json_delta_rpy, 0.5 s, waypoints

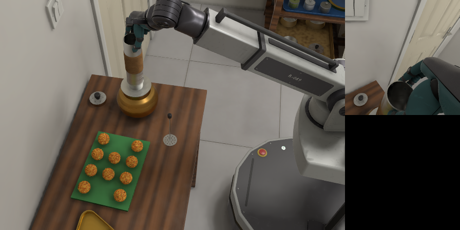R 709 69 332, 28 17 -94, 52 -86 0, 49, tips 15 14 122, 24 77 123, 6 77 123, -8 28 65, -17 31 57. Camera 366 928 1219, 14 -56 -81, -97 -24 0

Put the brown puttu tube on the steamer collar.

{"arm": {"position": {"x": 3.1, "y": 1.2, "z": -28.0}, "rotation": {"roll": -0.3, "pitch": 0.9, "yaw": 0.0}, "grip": 0.37, "thumb": {"thumb_x": 2.1, "thumb_y": 31.6, "thumb_z": -9.3}, "index": {"index_x": -1.3, "index_y": -16.3, "index_z": -2.8}, "middle": {"middle_x": 0.4, "middle_y": -18.5, "middle_z": -6.1}, "ring": {"ring_x": -0.4, "ring_y": 0.1, "ring_z": -1.7}, "little": {"little_x": 0.7, "little_y": 0.1, "little_z": 0.8}}}
